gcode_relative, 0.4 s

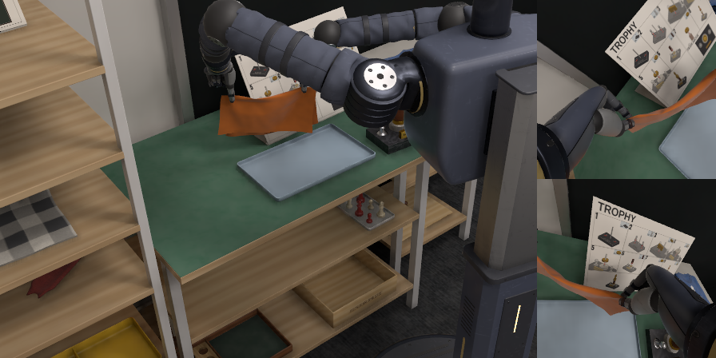R 621 161 981, 2 18 -98, 98 -19 -2, 0, tips 15 41 125, 17 53 126, 7 45 63, -10 43 56, -22 42 51. L 657 360 981, -3 -8 -100, -98 18 1, 0, tips 15 -39 125, 17 -52 126, 7 -45 63, -10 -43 56, -22 -42 51. Base. Camera -979 761 1918, 77 -23 -59, -33 -94 -6

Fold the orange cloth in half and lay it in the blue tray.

G4 P0
